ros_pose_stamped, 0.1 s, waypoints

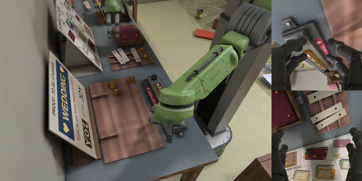R 461 -255 149, -1 0 -100, 42 91 -1, 126, tips 18 -74 147, 18 74 147, -18 74 147, -18 -74 147. L 450 243 45, -23 -39 -89, 86 -51 0, 41, tips 19 29 147, 18 -28 146, -18 -29 147, -18 29 147. Base. Camera 727 585 633, -28 -63 -72, -92 40 1
right_pose: {position: {x: 0.4615, y: -0.2548, z: 0.1489}, orientation: {x: -0.216, y: -0.976, z: 0.002, w: 0.003}}
right_gripper: {position: 0.1261}
right_thumb: {thumb_x: 0.0184, thumb_y: -0.0738, thumb_z: 0.1467}
right_index: {index_x: 0.0184, index_y: 0.0737, index_z: 0.1467}
right_middle: {middle_x: -0.0184, middle_y: 0.0737, middle_z: 0.1467}
right_ring: {ring_x: -0.0184, ring_y: -0.0737, ring_z: 0.1467}
left_pose: {position: {x: 0.4498, y: 0.2431, z: 0.0448}, orientation: {x: 0.845, y: 0.479, z: -0.205, w: 0.117}}
left_gripper: {position: 0.0407}
left_thumb: {thumb_x: 0.0185, thumb_y: 0.0288, thumb_z: 0.1469}
left_index: {index_x: 0.0184, index_y: -0.0279, index_z: 0.1463}
left_middle: {middle_x: -0.0184, middle_y: -0.0286, middle_z: 0.1466}
left_ring: {ring_x: -0.0184, ring_y: 0.0286, ring_z: 0.1469}
base: {forward: 0.0000, left: 0.0000, turn_left: 0.000}

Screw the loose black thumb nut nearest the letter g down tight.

right_pose: {position: {x: 0.4597, y: -0.2556, z: 0.1495}, orientation: {x: -0.211, y: -0.978, z: 0.001, w: 0.002}}
left_pose: {position: {x: 0.4451, y: 0.2277, z: 0.0436}, orientation: {x: 0.847, y: 0.478, z: -0.201, w: 0.117}}
left_gripper: {position: 0.0411}
left_thumb: {thumb_x: 0.0185, thumb_y: 0.0295, thumb_z: 0.1468}
left_index: {index_x: 0.0184, index_y: -0.0281, index_z: 0.1467}
left_middle: {middle_x: -0.0184, middle_y: -0.0274, middle_z: 0.1461}
base: {forward: -0.0004, left: 0.0000, turn_left: 0.000}
